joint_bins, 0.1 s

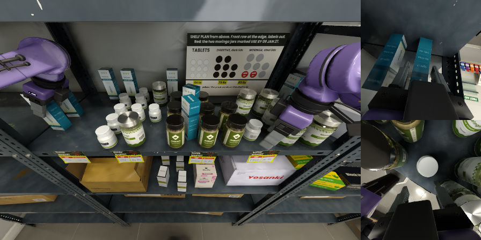R joints 137 71 82 117 -9 -137 58, 382 -275 1277, 12 7 -99, 71 -70 4, 67. L joints 158 51 41 94 -38 -139 -22, 484 459 1317, 9 61 -78, -100 8 -5, 57. Torso joints 826. Base. Head 0 40. Camera 134 0 1552, 77 0 -64, 0 -100 0

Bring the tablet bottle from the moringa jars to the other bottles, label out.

124 118 125 118 128 126 124 182 130 131 130 132 134 131 139 154 128 128 128 128 128 128
